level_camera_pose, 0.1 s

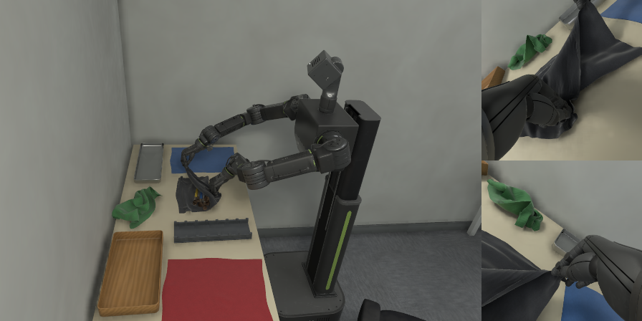R -196 990 1525, -12 98 -19, -98 -15 -15, 0, tips 11 44 103, 18 39 105, 2 44 108, -11 38 102, -23 40 92. L -44 1056 1415, -1 100 6, 97 0 25, 0, tips 13 -38 104, 18 -42 105, 6 -40 104, -10 -38 103, -23 -40 92. Base. Camera 1069, 4 52 85, 100 -7 0
R451747631488598481402485485000t500500500i500500500m500500500r500500500l500500500 L489764604499600506597500525000t500500500i500500500m500500500r500500500l500500500 B500500500

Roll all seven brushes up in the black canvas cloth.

R457744631487597481403484484000t506524486i497483491m502487492r500501500l500501500 L491761602499600507598500520000t504473484i497518491m498507496
